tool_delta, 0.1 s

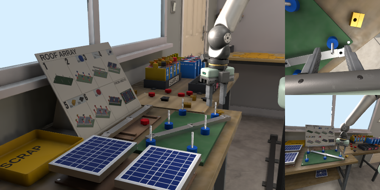R 256 300 1036, 0 100 0, 90 0 44, 46. Base. Camera 1197, 0 26 97, 100 1 0

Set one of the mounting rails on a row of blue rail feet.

R500500473500500500500 B500500500
